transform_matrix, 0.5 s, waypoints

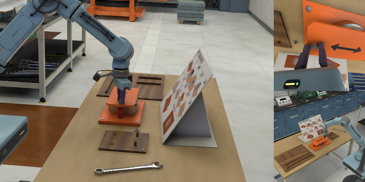R 562 188 84, 1 -1 -100, -42 91 -1, 27. Base. Camera 770 -1450 641, -8 95 -30, 99 10 4
matrix: -0.909 -0.416 0.011 0.562 -0.416 0.909 -0.010 0.188 -0.006 -0.013 -1.000 0.084; gripper: 0.027
base: 0.000 0.000 0.000

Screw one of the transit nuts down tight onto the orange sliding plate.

matrix: -0.037 -0.999 0.008 0.555 -0.999 0.037 -0.001 0.177 0.000 -0.008 -1.000 0.084
